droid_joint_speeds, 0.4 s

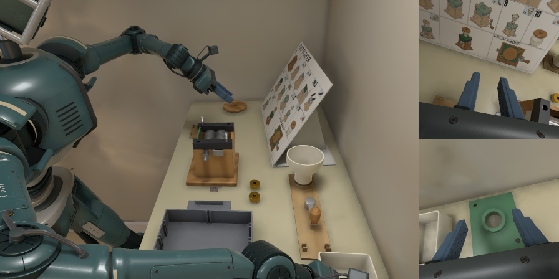R joints 90 64 -108 74 -113 31 39, 638 -498 90, 71 -13 -69, -19 -98 -1, 70. L joints 87 60 -88 122 -132 70 68, 527 224 176, 71 -3 -70, -4 -100 1, 29. Torso joints 411. Base. Camera 420 -754 618, 3 85 -52, 99 -8 -8

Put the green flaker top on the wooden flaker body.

[-0.04, -0.03, 0.00, -0.05, -0.02, -0.04, 0.03, 0.36, 0.00, 0.00, 0.00, 0.00, 0.00, 0.00, 0.00, 0.74, 0.000, 0.000, 0.000, 0.000]
